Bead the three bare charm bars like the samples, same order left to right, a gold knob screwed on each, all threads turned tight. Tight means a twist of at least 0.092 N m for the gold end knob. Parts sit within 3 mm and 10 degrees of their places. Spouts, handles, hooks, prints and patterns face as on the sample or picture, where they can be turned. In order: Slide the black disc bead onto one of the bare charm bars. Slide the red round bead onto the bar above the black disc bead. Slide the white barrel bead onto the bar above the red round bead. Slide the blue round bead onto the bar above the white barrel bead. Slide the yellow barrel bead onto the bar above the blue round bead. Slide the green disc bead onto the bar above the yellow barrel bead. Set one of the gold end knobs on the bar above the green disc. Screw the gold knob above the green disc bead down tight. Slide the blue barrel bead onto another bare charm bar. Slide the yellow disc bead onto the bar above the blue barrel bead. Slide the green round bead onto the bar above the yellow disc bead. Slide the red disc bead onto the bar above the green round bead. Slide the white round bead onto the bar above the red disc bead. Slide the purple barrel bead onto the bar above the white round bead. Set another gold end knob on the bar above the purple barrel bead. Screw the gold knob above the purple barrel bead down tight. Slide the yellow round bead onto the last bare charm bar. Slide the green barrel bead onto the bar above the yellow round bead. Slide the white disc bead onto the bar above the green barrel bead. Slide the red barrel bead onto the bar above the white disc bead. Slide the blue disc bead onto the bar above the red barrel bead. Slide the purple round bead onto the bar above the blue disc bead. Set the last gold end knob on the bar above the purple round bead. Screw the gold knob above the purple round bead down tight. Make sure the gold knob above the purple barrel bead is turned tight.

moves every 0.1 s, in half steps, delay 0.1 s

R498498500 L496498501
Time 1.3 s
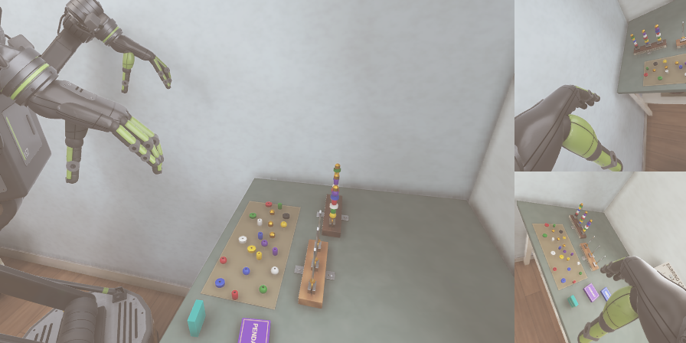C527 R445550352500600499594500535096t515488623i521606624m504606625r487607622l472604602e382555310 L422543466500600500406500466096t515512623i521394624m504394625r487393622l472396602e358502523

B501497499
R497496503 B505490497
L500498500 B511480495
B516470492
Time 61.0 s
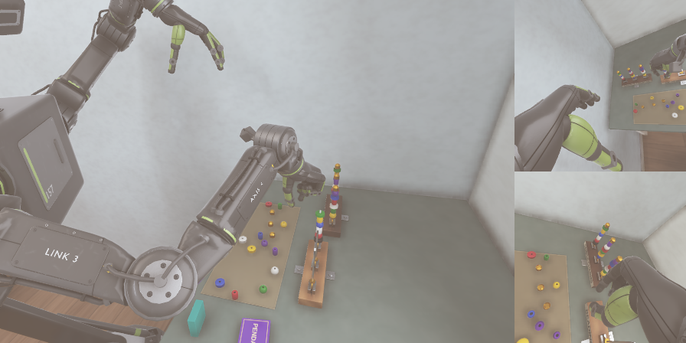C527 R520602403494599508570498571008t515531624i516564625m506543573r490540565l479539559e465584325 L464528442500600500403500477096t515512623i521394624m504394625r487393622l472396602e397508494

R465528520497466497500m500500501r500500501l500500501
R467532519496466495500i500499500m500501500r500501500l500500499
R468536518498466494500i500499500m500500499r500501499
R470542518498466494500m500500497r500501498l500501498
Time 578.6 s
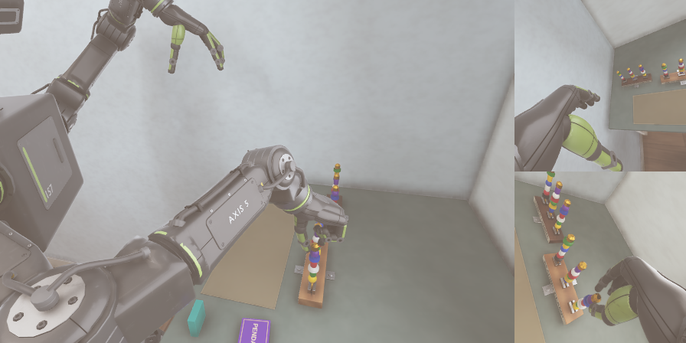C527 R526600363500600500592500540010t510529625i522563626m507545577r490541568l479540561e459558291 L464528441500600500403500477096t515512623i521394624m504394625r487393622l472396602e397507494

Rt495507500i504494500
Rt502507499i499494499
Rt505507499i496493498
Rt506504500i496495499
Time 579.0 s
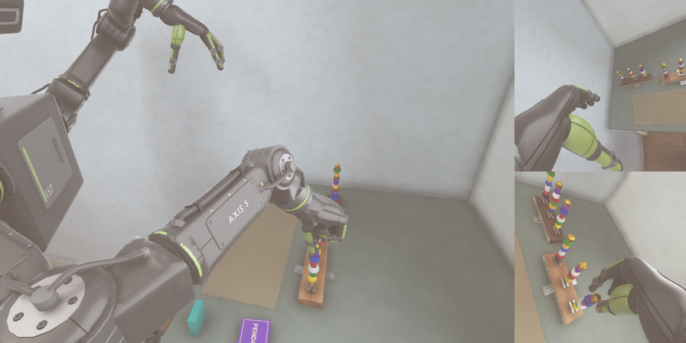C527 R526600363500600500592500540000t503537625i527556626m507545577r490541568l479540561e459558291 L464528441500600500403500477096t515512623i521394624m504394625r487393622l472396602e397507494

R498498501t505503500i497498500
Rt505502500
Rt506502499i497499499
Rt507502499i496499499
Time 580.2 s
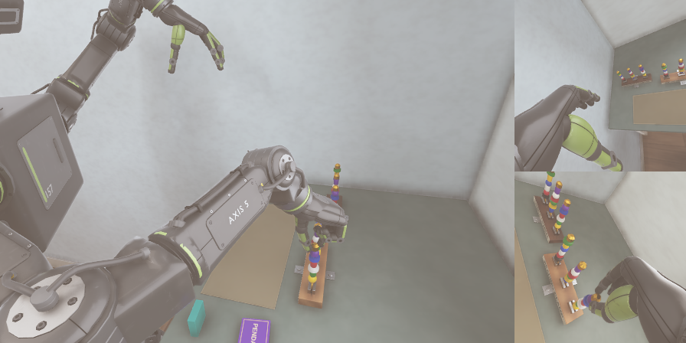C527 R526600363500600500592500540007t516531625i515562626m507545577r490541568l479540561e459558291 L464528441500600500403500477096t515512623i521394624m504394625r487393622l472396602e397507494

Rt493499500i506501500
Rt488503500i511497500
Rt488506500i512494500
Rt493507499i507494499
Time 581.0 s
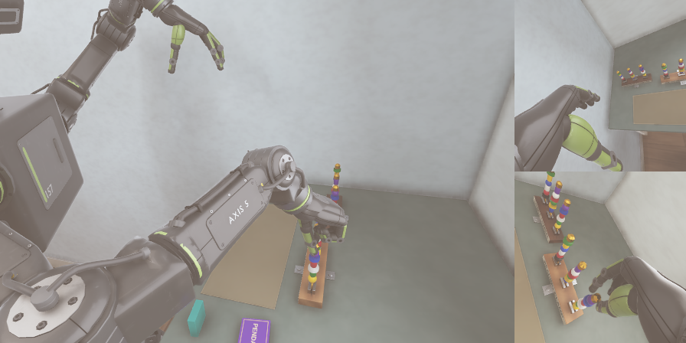C527 R526600363500600500592500540000t503538625i526555625m507545577r490541568l479540561e459558291 L464528441500600500403500477096t515512623i521394624m504394625r487393622l472396602e397507494

Rt505502500
Rt506502499i497499499
Rt507501500i496499499
Rt508501499i495499498
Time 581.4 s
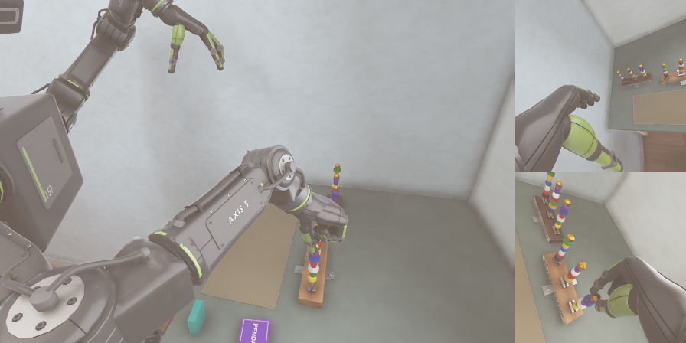C527 R526600363500600500592500540000t505536625i524556626m507545577r490541568l479540561e459558291 L464528441500600500403500477096t515512623i521394624m504394625r487393622l472396602e397507494

Rt508502499i495499499
Rt509503499i496498499
Rt508504499i496497499
hold
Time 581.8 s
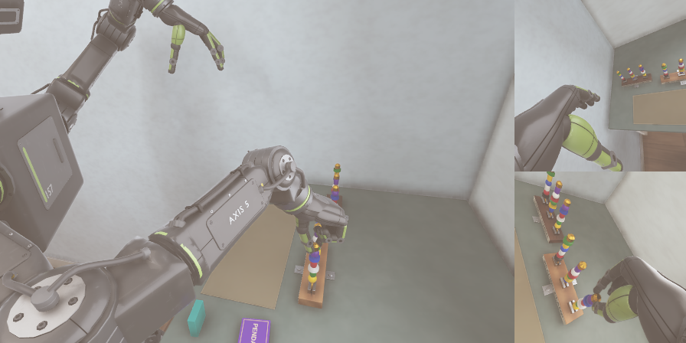C527 R526600363500600500592500540004t512533625i518559626m507545577r490541568l479540561e459558291 L464528441500600500403500477096t515512623i521394624m504394625r487393622l472396602e397507494

Rt503499500i498502500
Rt502496500i499505500
Rt501496500i500505500
Rt495498500i504503500
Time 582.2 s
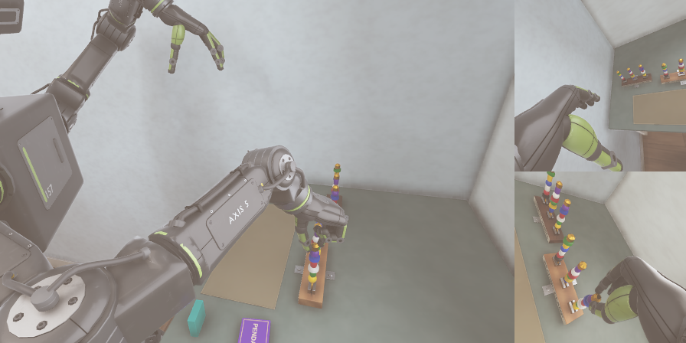C527 R526600363500600500592500540009t516530625i515563626m507545577r490541568l479540561e459558291 L464528442500600500403500477096t515512623i521394624m504394625r487393622l472396602e397507494

Rt490501500i510499500
Rt487505500i512495500
Rt491507500i509493500
Rt496507499i503493499
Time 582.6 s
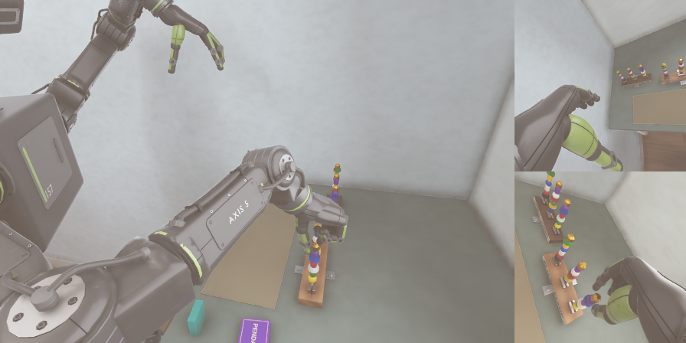C527 R526600363500600500592500540007t504531625i527561626m507545577r490541568l479540561e459558291 L464528441500600500403500477096t515512623i521394624m504394625r487393622l472396602e397507494

Rt502507499i498493499
Rt505506499i496494499
Rt506504500
Rt505503500i497498499
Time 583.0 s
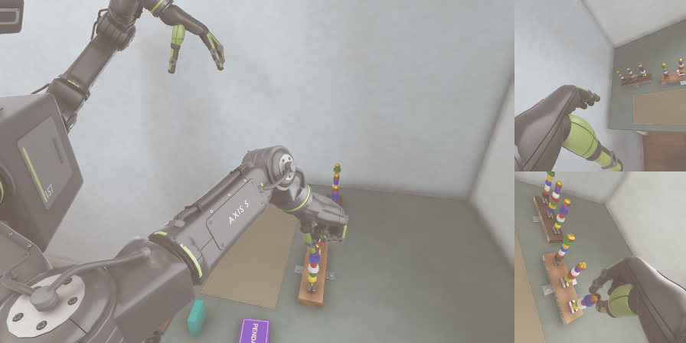C527 R526600363500600500592500540000t504538625i526554626m507545577r490541568l479540561e459558291 L464528441500600500403500477096t515512623i521394624m504394625r487393622l472396602e397507494

Rt505502500i497499499
Rt506502499i496499499
Rt508501499i496499499
Rt509502499i496499499
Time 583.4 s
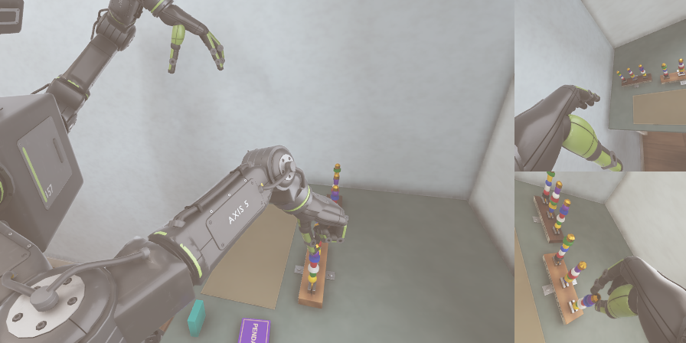C527 R526600363500600500592500540000t506536625i523557626m507545577r490541568l479540561e459558291 L464528442500600500403500477096t515512623i521394624m504394625r487393622l472396602e397507494

Rt509503499i496498499
Rt508504499i495497499
R496498501t507505499
Rt504500500i498501500
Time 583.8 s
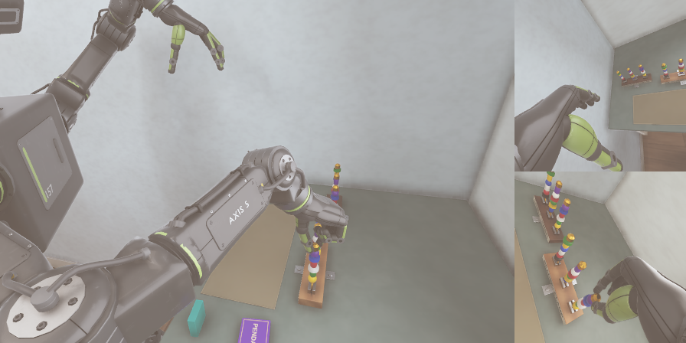C527 R526600363500600500592500540004t513533625i516560626m507545577r490541568l479540561e459558291 L464528441500600500403500477096t515512623i521394624m504394625r487393622l472396602e397507494

Rt503497500i500503500
Rt502496500i500504500
Rt498497500i502503500
Rt492499500i507501500
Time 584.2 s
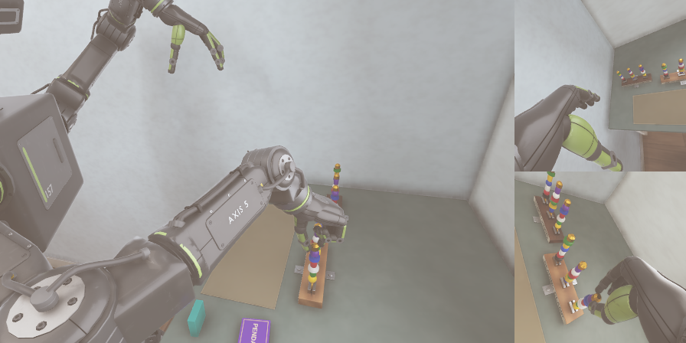C527 R526601363500600500592500540009t516530625i516563626m507545577r490541568l479540561e459559291 L464528442500600500403500477096t515512623i521394624m504394625r487393622l472396602e397507494

Rt487503500i511497500
Rt488506500i511494500
Rt494507500i506494500
Rt500507499i500494499
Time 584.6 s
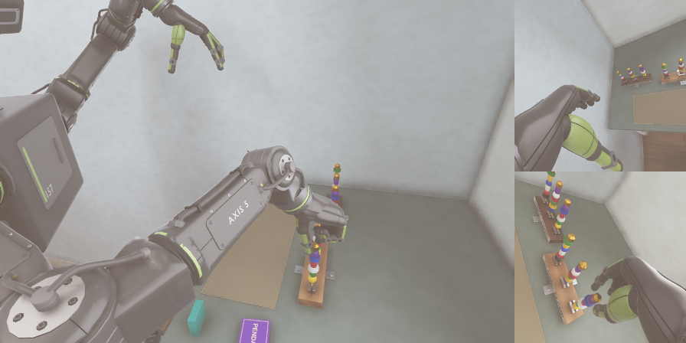C527 R526601363500600500592500540005t502533625i528560626m507545577r490541568l479540561e459559291 L464528441500600500403500477096t515512623i521394624m504394625r487393622l472396602e397507494

Rt505507499i496493498
Rt505506500i496494499
Rt505503500i497497500
Rt505502500i498499500
